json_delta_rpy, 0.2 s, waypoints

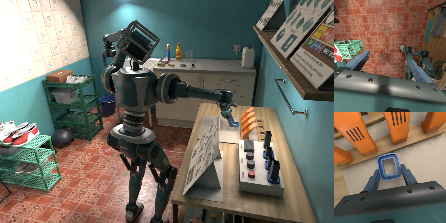R 451 -504 56, 8 -46 -89, -99 -16 0, 56. L 314 474 412, 0 0 -100, 0 -100 0, 110. Base. Camera -1076 -849 870, 78 46 -43, 49 -87 -3

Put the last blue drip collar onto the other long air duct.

{"right": {"position": {"x": -2.4, "y": -2.3, "z": 51.0}, "rotation": {"roll": 0.5, "pitch": 0.2, "yaw": 1.0}, "grip": 0.42}, "left": {"position": {"x": -0.1, "y": 0.2, "z": 0.1}}, "base": {"forward": 0.2, "left": 0.1, "turn_left": 0.0}}
